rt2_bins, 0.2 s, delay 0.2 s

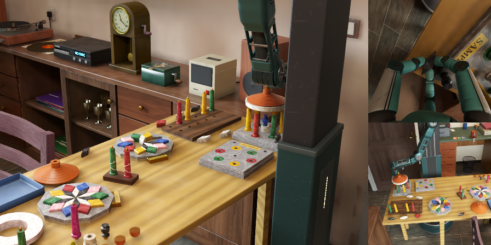R 35 -407 870, 0 0 -100, 100 -7 0, 21, tips 0 -20 153, 15 9 152, -16 9 152. Base. Camera -544 1320 1615, 50 -78 -37, -84 -54 0

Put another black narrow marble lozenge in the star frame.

0 131 127 159 128 128 156 244 128 128 128 128 128 128 128 128 128 128 128 128
